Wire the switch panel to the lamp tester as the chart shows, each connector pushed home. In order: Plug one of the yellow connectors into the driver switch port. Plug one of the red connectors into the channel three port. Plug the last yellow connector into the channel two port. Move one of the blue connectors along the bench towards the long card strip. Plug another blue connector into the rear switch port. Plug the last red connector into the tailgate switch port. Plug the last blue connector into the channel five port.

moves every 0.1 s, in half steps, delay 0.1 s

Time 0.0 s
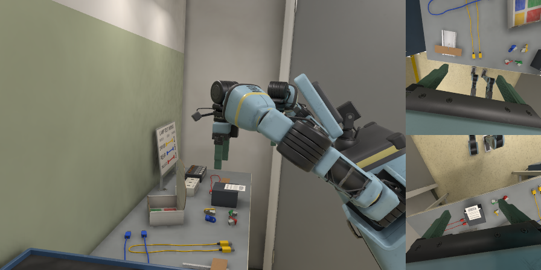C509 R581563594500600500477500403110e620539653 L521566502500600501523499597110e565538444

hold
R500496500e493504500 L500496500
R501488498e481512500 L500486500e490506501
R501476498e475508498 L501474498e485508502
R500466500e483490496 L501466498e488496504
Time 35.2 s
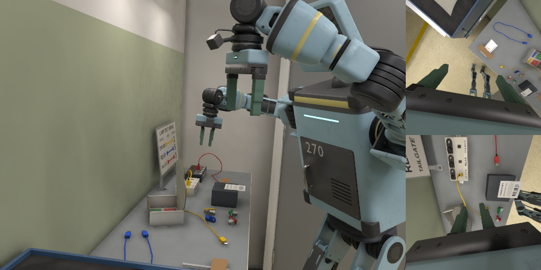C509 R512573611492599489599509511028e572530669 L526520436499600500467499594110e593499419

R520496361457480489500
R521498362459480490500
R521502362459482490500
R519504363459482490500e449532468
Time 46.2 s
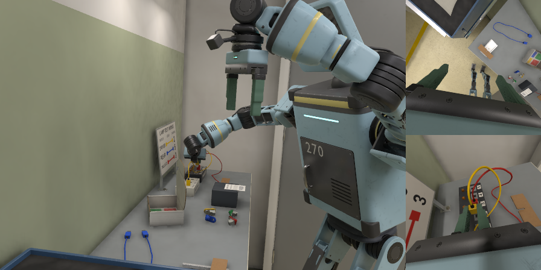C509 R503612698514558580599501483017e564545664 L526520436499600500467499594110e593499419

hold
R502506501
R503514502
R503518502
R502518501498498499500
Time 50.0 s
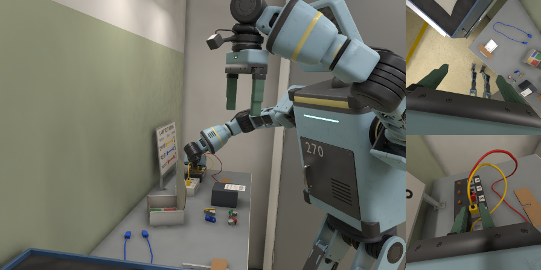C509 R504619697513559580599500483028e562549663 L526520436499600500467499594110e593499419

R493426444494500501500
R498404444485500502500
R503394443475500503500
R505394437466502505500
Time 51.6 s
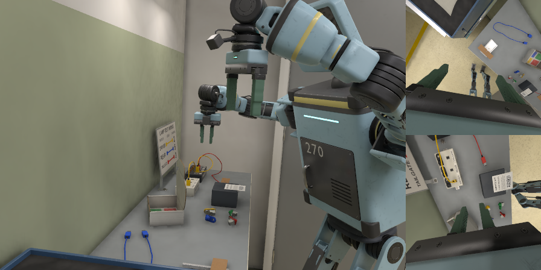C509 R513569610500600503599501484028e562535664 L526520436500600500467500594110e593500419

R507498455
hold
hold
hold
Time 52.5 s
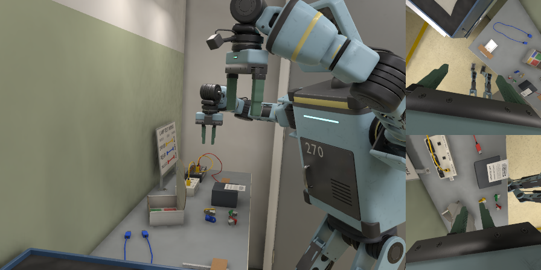C509 R513569604500600500599500484028e557536660 L526520435499600500466500594110e593499416

R495500492500500500500 B525522509
B530527511
B533531512
B536534513
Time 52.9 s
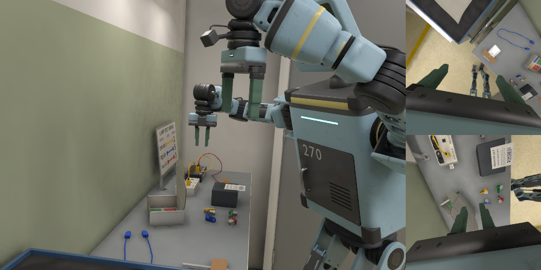C509 R504569586500600500599500487028e546536643 L521520418499600500464500593110e589499400

B537535513
B537534513
B535532512
B531528511
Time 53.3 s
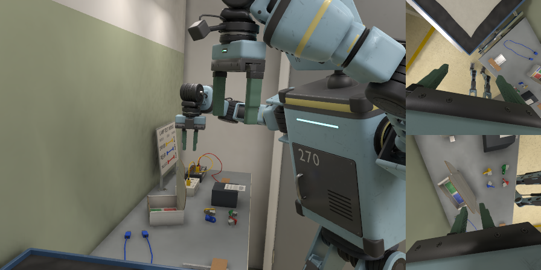C509 R492569561500600500600500491028e532536620 L516520393499600500460499592110e584499379

B526524509
B521519507
B514513505
B507507503
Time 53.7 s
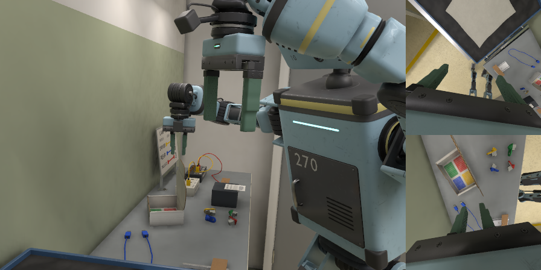C509 R484569544500600500600500493028e524536606 L513520377499600501458499591110e582499367

hold
hold
hold
hold
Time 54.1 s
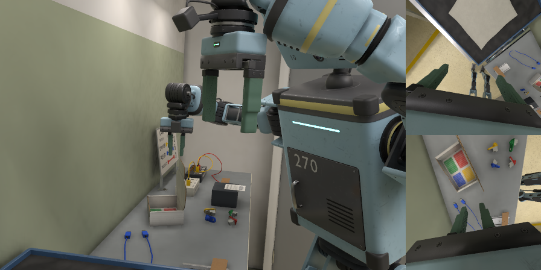C509 R484569543500600500600500493028e524536605 L513520376499600500457499590110e582499366

hold
hold
hold
R498502499
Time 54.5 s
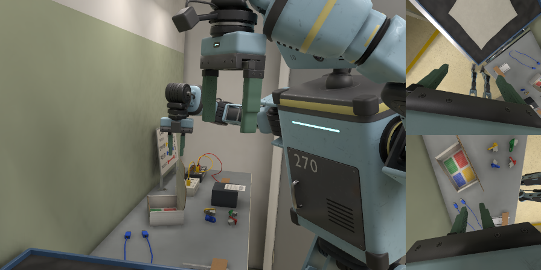C509 R484569543500600500600500493028e524536605 L513520376499600500457499590110e582499366

R488510481502498501500
R475520461504494500500
R458530435511484498500
R447540416519474493500e414524400
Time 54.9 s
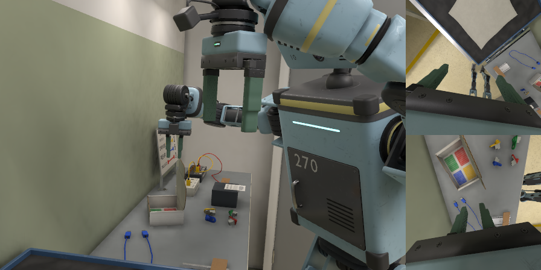C509 R480572537500600502600500497028e515542596 L513520376499600500457499590110e582499366

R448560415525468487500e419500392
R455576426526468486500e433486396
R466600450524468496500e457490425
R473618471520466510500e478514453
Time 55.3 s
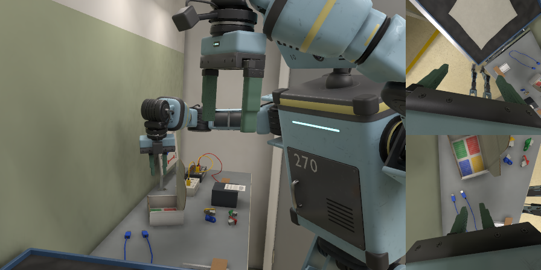C509 R469586520507598521598489519028e500541575 L513520376499600500457499590110e582500366

R481624488515470521500e493536474
R488622492511476524500e500544481
R493604496506486516500
R498580499
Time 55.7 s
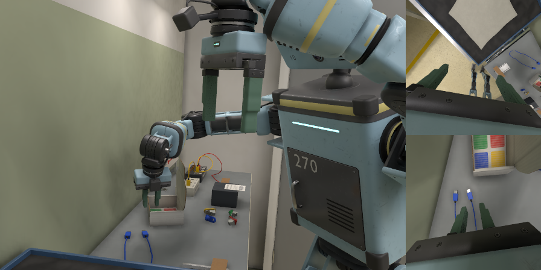C509 R466612517489594532593498537028e499549570 L513520376499600500457499590110e582499366

R502554501499498502500
R500528500
R500512500
hold
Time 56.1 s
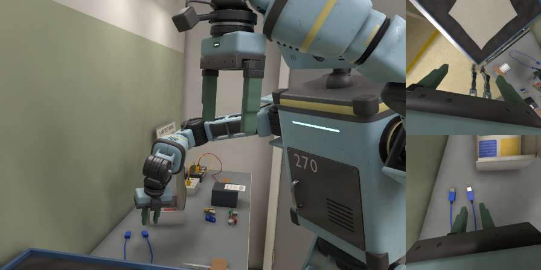C509 R465622517487594532592500538028e500553569 L513520376499600500457499590110e582499366

R500502500
hold
hold
hold
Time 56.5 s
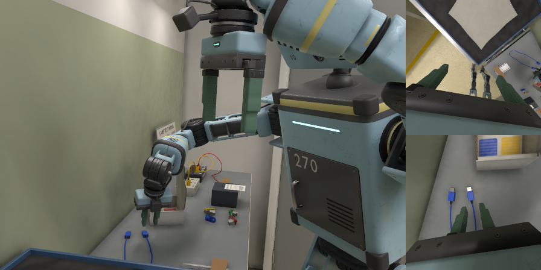C509 R465623517487594532592500538028e500553569 L513520376499600500457499590110e582499366

hold
R490518515499502497500
R479538529499502494500
R479552529499502494500
R485552519499502494500
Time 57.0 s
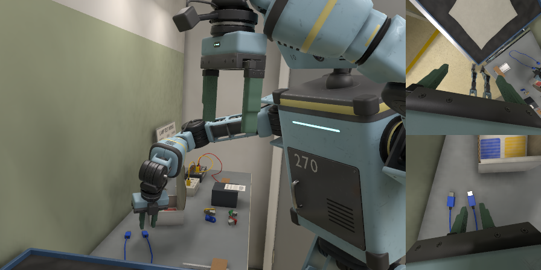C509 R462630521490595531593497537028e501555570 L513520376499600500457499590110e582499366

R494540510
R498524503
R500512500
R500506500
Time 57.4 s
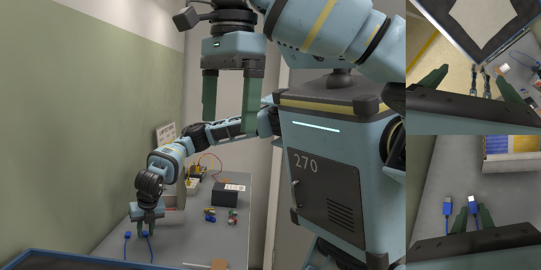C509 R461636522492595531593496537028e501558568 L513520376499600500457499590110e582499366

hold
R500502500
hold
hold
R500502500500500500472
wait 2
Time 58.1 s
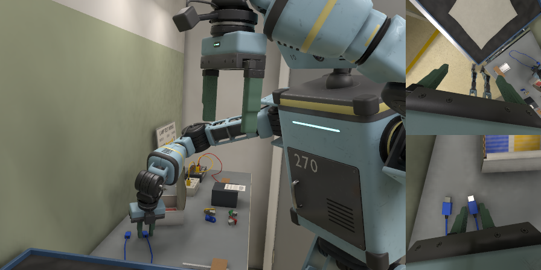C509 R461636522491595531593496537018e501558568 L513520376499600500457499590110e582499366

hold
hold
hold
R509472496
R519446493501496498500
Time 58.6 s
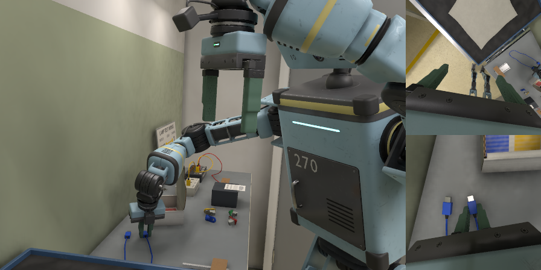C509 R462634522492595531593496537017e501557569 L513520376499600500457499590110e582500366

R535440486498478492500e498468518
R552452481497458482500
R548468483496444476500
R541484488494436475500
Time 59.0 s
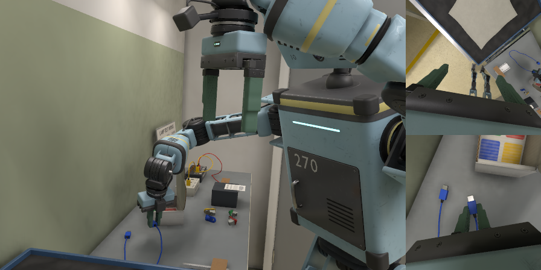C509 R471623519494596527578488562017e501551573 L513520376499600500457499590110e582499366

R537492490492434476500
R537492490492434476500
R539494491492434479500
R538496493491434480500
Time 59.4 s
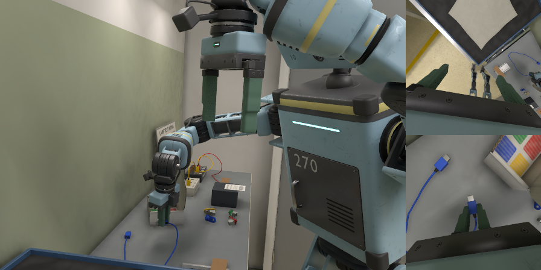C509 R479622517499598520536482592017e503550577 L513520376499600500457499590110e582499366

R538496493488432481500
R537496495487432483500e507488519
R539498494486432484500
R539498494486432484500
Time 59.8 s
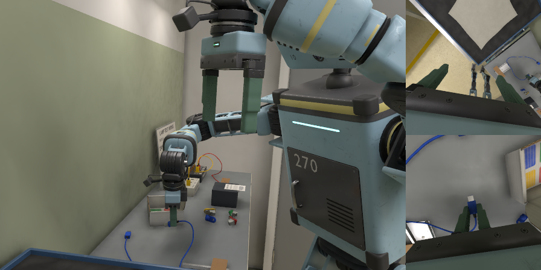C509 R487621515504599512483489598017e505548581 L513520376499600500457499590110e582499366

R538498496485434486500
R537500495484432488500
R538500496483432489500
R538500496482432491500
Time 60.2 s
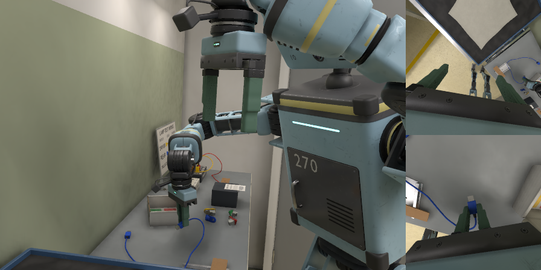C509 R496621514510599504436504577017e507548585 L513520376499600500457499590110e582499366

R537500498481432493500
R538502496481434493500e509492515
R540502497480432494500
R537502498481432497500
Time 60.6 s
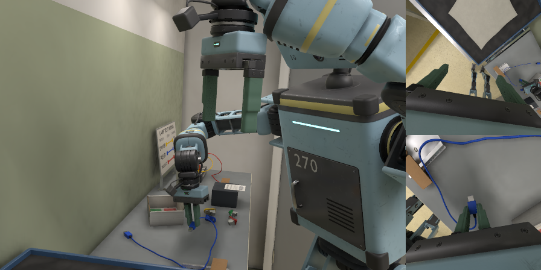C509 R504621513515599496407516535017e509547589 L513520376499600500457499590110e582499366

R539504499478432498500
R536504499477434499500
R538504500476434501500
R539506501476434501500
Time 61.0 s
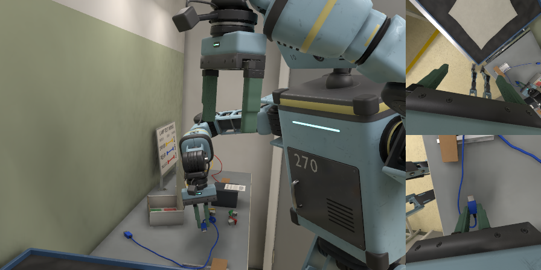C509 R512622513520597488403517482017e513547593 L513520376499600500457499590110e582499366

R537508502475434503500
R538512503475434503500
R543518504473436504500
R548528507474440507500e514500516
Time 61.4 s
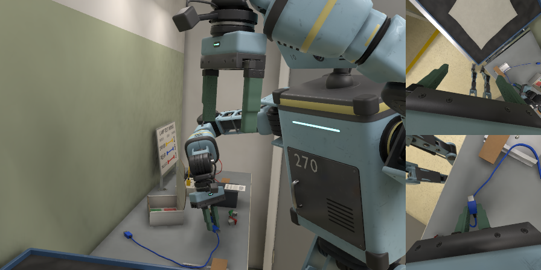C509 R521625514525595481424507436017e516548596 L513520376499600500457499590110e582499366

R542542508482462505500
R532550509493484500500
R520542506
R508524503
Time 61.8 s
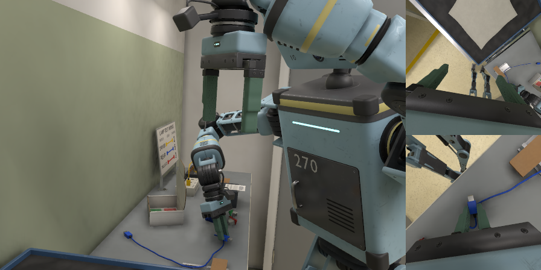C509 R528634515527594478437500422017e517551597 L513520376499600500457499590110e582499366

R502512501501500503500
R500506500
R500502500500500500500
hold
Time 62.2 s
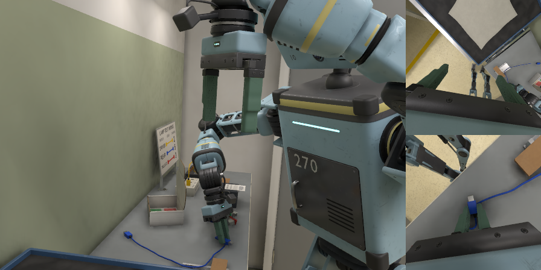C509 R529636515526594478437500422017e517551597 L513520376499600500457499590110e582499366

hold
hold
R500502500500500500519
hold
hold
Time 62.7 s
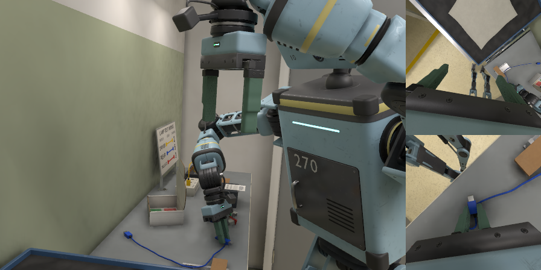C509 R528636515527594478437500422028e517551597 L513520376499600500457499590110e582500366

hold
hold
hold
R499474502
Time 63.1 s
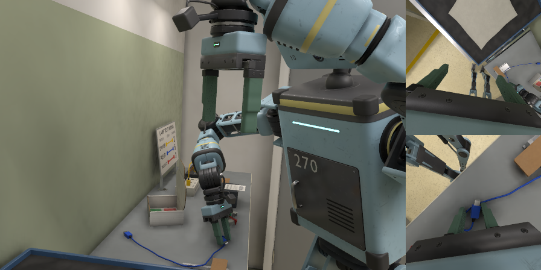C509 R528636515527594478437500422036e517551597 L513520376499600500457499590110e582499366

R496442502
R480412502507502504500
R464398501514504509500
R445394501521506516500
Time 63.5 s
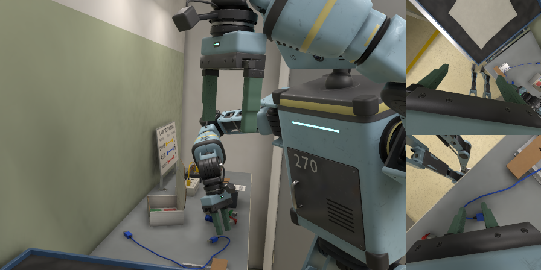C509 R526622516524595481436501423036e518545599 L513520376499600500457499590110e582499366

R429402504529508521500e467464474
R409418506532508525500
R391434504533510526500
R379458504532510528500
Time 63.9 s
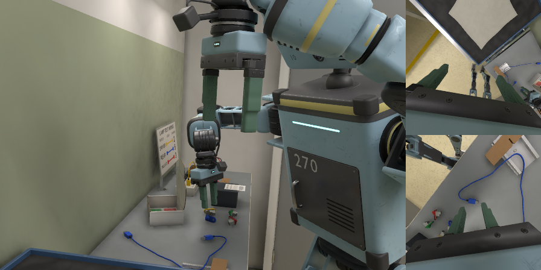C509 R508601517508600500431505428036e510539591 L513520376499600500457499590110e582499366

R372478504531510529500
R367496503531510529500
R367510503530508531500e462498433
R370526503529508533500
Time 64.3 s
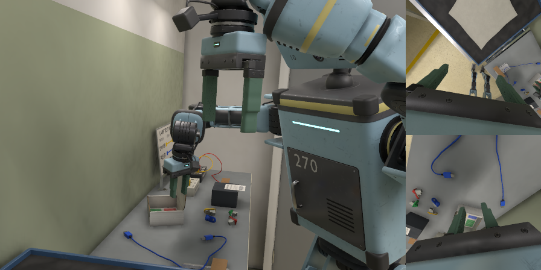C509 R481597517488596524424507435036e502538578 L513520376499600500457500590110e582499366

R376540504529508533500
R388558505527506529500
R402570502523504527500
R431570501514502519500
